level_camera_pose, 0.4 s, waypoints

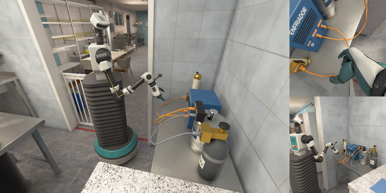R 162 556 1013, 65 63 42, -1 56 -83, 49, tips 15 3 124, 15 90 125, 6 43 74, -10 40 66, -22 39 60. Base. Camera 711, 0 49 87, 100 1 0
R541639503565563542499556417049t500500500i500500500m500500500r500500500l500500500 B500500500

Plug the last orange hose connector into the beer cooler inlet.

R540639504565563543500557418049
